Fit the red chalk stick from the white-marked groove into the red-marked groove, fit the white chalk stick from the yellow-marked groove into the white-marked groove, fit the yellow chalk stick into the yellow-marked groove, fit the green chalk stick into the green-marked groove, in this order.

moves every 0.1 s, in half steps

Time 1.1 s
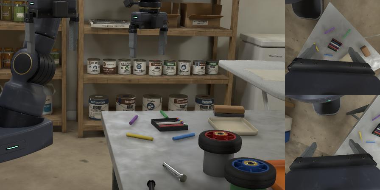C514 R446545543500600500572500569110e368489552 L506556611500600500572500569110e434490642

R496498501 L496498501500500500460
L500500498500494500460
L503502495500484500460
L510510490500472500460
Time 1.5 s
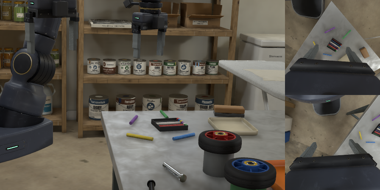C514 R446545543500600500572500569110e368489552 L506557610500600500567500574086e435490641

L516522485500466500460
L521534482500462500460
L525544479500460498460
L525550479500460498464
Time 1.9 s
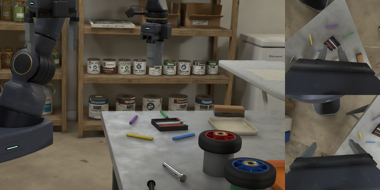C514 R446545543500600500572500569110e368489552 L512565606500600500544500590028e440491639

L525556479500460500500
L525560479500460500500
L525564479500460500500
L525566479500460498500
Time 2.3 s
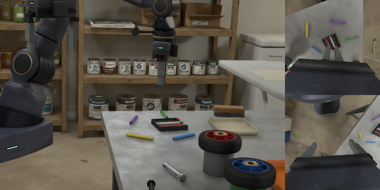C514 R446545543500600500572500569110e368489552 L517578602499600500517500599014e449493634

L527570479500460498500
L527574479500460498500
L525578479500460498500
L521570482500462500500
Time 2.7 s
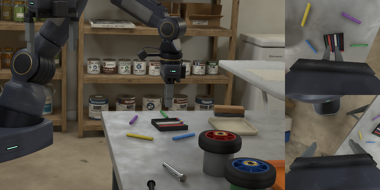C514 R446545543500600500572500569110e368489552 L523594598500600500488500599014e459498629

L516554485500464500500
L510534490500472498500
L503516495500484498500
L500506498500492498500
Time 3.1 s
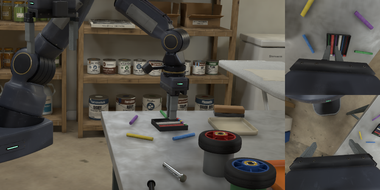C514 R446545543500600500572500569110e367489552 L525601596500600500471500596014e464501625

hold
L498498500500500500500
hold
hold
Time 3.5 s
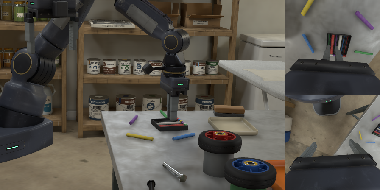C514 R446545543500600500572500569110e367489552 L525601596500600500471500596014e465501624

L496502499
L496508499
L496514499
L496518501
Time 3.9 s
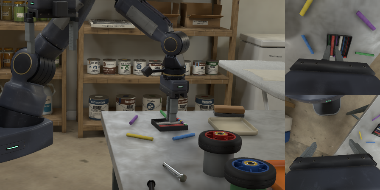C514 R446545543500600500572500569110e368489552 L525603596500600500471500596014e465501624

L496518501
L498514498
L498510498
L498508500
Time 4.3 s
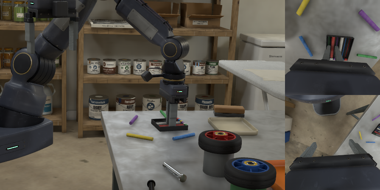C514 R446545543500600500572500569110e368489552 L525606596500600500471500596014e467502623

hold
hold
L498500500500500500494
hold
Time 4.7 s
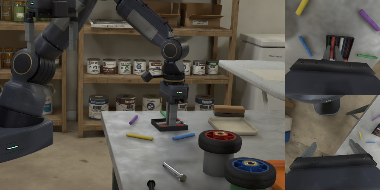C514 R445545543500600500572500569110e368489552 L525607596500600500471500596014e467503623

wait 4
L496500501500500500497
hold
hold
L496492501
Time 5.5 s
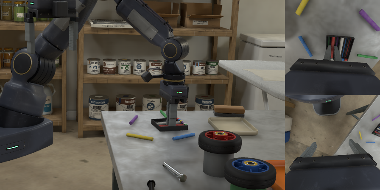C514 R446545543500600500572500569110e368489552 L525607596500600500471500596009e467503623

L496484501
L498476498
L496474503
L491480518498500502500
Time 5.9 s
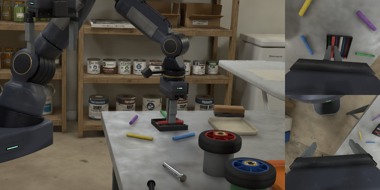C514 R446545543500600500572500569110e368489552 L525603596500600500471500596009e465501624

L485488539497500507500
L480494555496500511500
L478494559496500511500
L482496544498500509500
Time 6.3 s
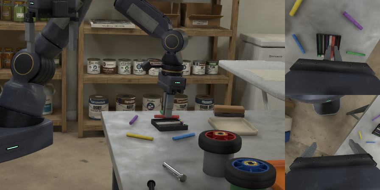C514 R446545543500600500572500569110e368489552 L522601606493600498471500596009e463500629

L490496522
R498500498
hold
hold
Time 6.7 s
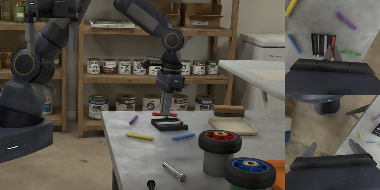C514 R446545543500600500572500569110e368489552 L521601609492600497471500596009e462500630

hold
hold
L496498501
hold
L496496501
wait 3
L498502500
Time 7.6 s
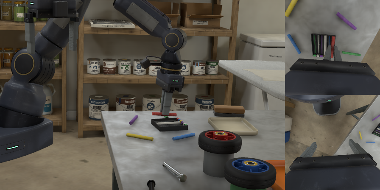C514 R446545543500600500572500569110e368489552 L520601609492600497471500596009e462500630

L498508500
L498510500
L500508500
L500506502502500498500
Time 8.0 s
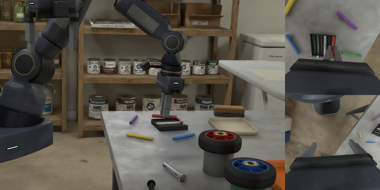C514 R446545543500600500572500569110e368489552 L521603609491600497471500596009e463500630

L500504502501500496500
L498504500504500489500
L498502500505500485500
hold
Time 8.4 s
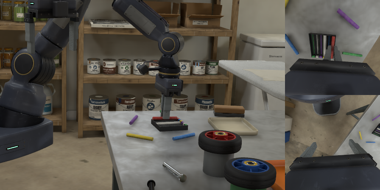C514 R446545543500600500572500569110e368489552 L521604609498600500471500596009e462499629

L498498500501500496500
hold
hold
L496498499500500500505
hold
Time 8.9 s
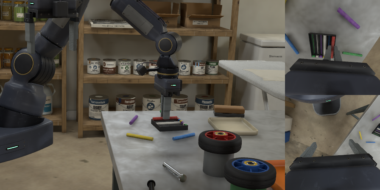C514 R446545543500600500572500569110e368489552 L521604609500600500471500596009e461499629

hold
hold
hold
hold
L498490500
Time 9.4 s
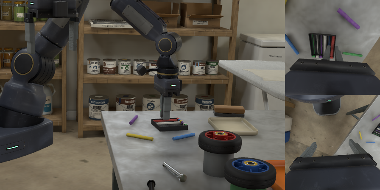C514 R446545543500600500572500569110e368489552 L521604609500600500471500596014e461499629

L498484498
L500484490
L502488479
L507492472
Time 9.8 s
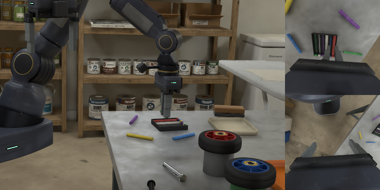C514 R446545543500600500572500569110e368489552 L521602607500600500471500596014e461499629

L507496470
L504498479
L500498488
hold
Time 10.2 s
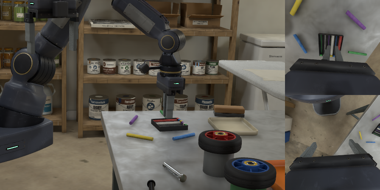C514 R446545543500600500572500569110e368489552 L523602602500600500471499596014e462499627

hold
L498498500
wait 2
L498502500
L498508500
L498514500
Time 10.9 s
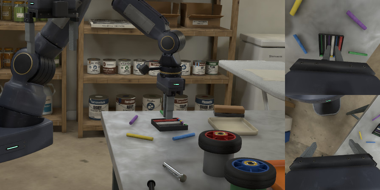C514 R446545543500600500572500569110e368489552 L523603602500600500471500596014e463500627

L498516500
L498514500
L498510500
L498506500500500498500
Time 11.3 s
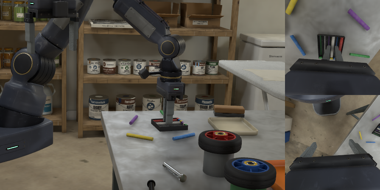C514 R446545543500600500572500569110e368489552 L523606602500600500471500596014e464501626

L496504501
hold
hold
L498498500500500500494
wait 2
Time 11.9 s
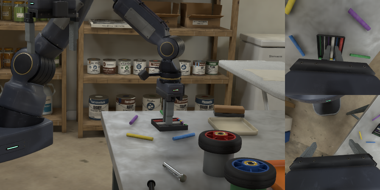C514 R446545543500600500572500569110e368489552 L523607602500600500471500596014e464501626

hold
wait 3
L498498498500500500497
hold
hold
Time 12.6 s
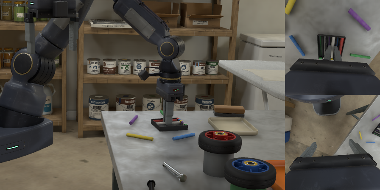C514 R446545543500600500572500569110e368489552 L523607602500600500470500596009e464501626

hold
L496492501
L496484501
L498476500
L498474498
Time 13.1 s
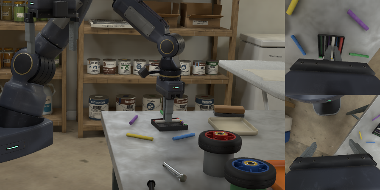C514 R446545543500600500572500569110e368489552 L523604602500600500471500596009e463500627

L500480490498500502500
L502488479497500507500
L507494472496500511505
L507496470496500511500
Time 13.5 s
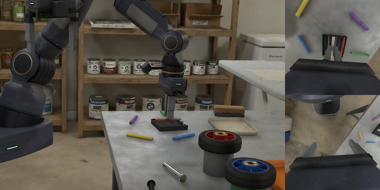C514 R446545543500600500572500569110e368489552 L524601599496600499471500596010e465501626

L504496477498500509500
L500496488
hold
hold
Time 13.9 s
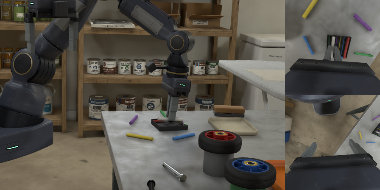C514 R446545543500600500572500569110e368489552 L524601596492600498471500596009e467503624

L498502500
L498506500
L498510500
L498508500
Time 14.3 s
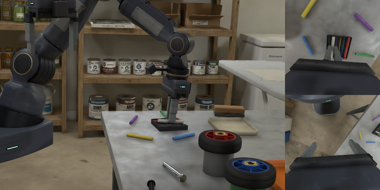C514 R446545543500600500572500569110e368489552 L525603596492600498471500596009e467503624

L500506500500500498500
L500506500501500496500
L498508500502500491500
L498510500502500489500
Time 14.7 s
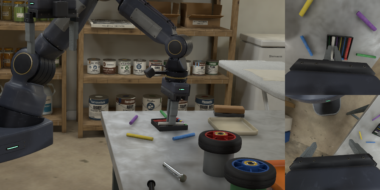C514 R446545543500600500572500569110e368489552 L525605596496600499471500596009e467503623

L498508500502500489500
L498506500503500493500
hold
L496500501
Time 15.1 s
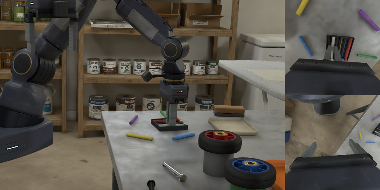C514 R446545543500600500572500569110e368489552 L525606596500600500471500596009e467502623

L496498501500500498500
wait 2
L498498500500500500510
L498498500500500500505
hold
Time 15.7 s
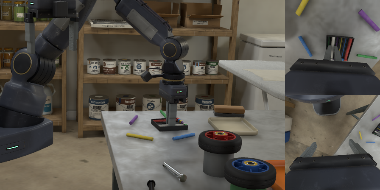C514 R446545543500600500572500569110e368489552 L525606596500600500471500596009e466502623

hold
hold
hold
hold
hold
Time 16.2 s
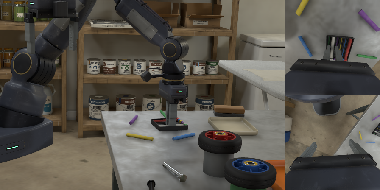C514 R446545543500600500572500569110e368489552 L525606596500600500471500596014e466502623

L498486500
L498476498500502500512
L490464492500510500500
L481462483500518500500
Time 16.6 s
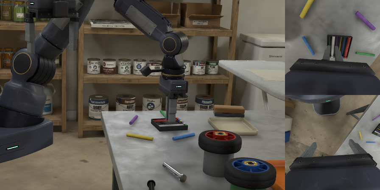C514 R446545543500600500572500569110e368489552 L524601595500600500475500597014e465501624

L470464469500526500500
L462472458500532500500
L454482450500534500500
L452490448500534500500
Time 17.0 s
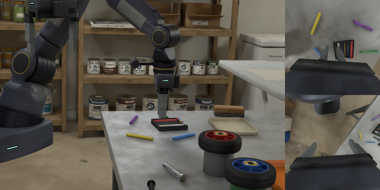C514 R446545543500600500572500569110e368489552 L516597586500600500497500600026e460498624

L452498448500534500500
L449502446500536500500
L450506448500536500500e503500493
L452510450500536500500e506504491
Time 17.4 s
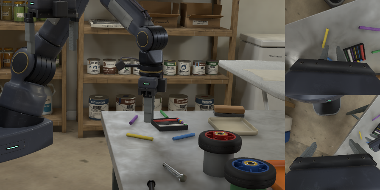C514 R446545543500600500572500569110e368489552 L506598575500600500522500597026e459497623

L460512459500534500500
L469510467500530500500
L483508483500520500500
L490504492500510500500
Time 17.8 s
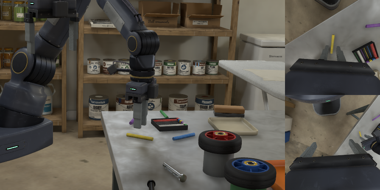C514 R446545543500600500572500569110e368489552 L501600570500600500540500592026e460498621

hold
hold
hold
L498506500
L500514502
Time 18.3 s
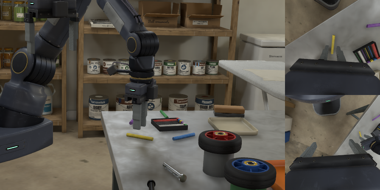C514 R446545543500600500572500569110e368489552 L501601569500600500540500592026e460498621

L500522502
L500524500
L498522500
L498518502
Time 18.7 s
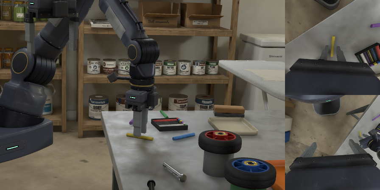C514 R446545543500600500572500569110e368489552 L502606570500600500540500592026e463500619

L498512500
L498508500
hold
hold
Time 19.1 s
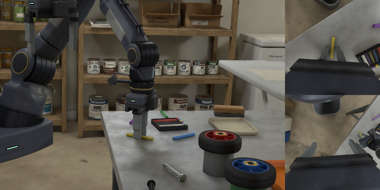C514 R446545543500600500572500569110e368489552 L502608570500600500540500592026e464500618

L498498500500500500482
hold
hold
hold
hold
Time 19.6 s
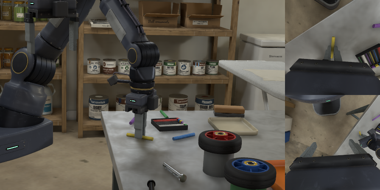C514 R446545543500600500572500569110e368489552 L502608570500600500540500592009e464500618

hold
L498498500500500498497
hold
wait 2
L496484499
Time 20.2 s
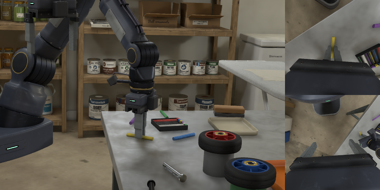C514 R446545543500600500572500569110e368489552 L502608570500600500540500591009e463500618

L498470500500498500500
L504458509500490502500
L510458521500482502500
L521462537499474504500
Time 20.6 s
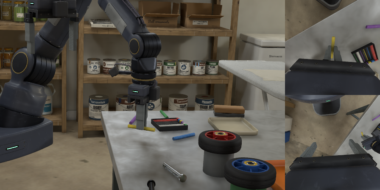C514 R446545543500600500572500569110e368489552 L503601572499600500534500594009e460498621

L530470551499470504500
L536480562501466504500
L538490564501466504500
L538500564501466504500
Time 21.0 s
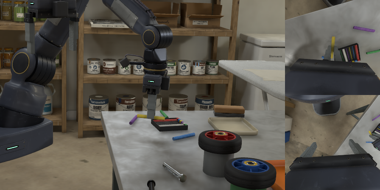C514 R446545543500600500572500569110e368489552 L510597583496600499512501599009e459497625

L539506566501464504500
L536512564501466504500
L536516562501466504500
L532518553501466504500
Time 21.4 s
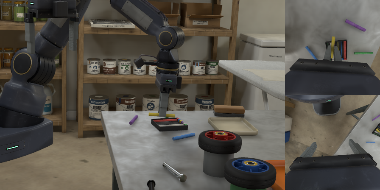C514 R446545543500600500572500569110e368489552 L519599597493600498487501599009e462499627

L523516538501470504500
L510510522500480502500
L504506511500490500500
hold
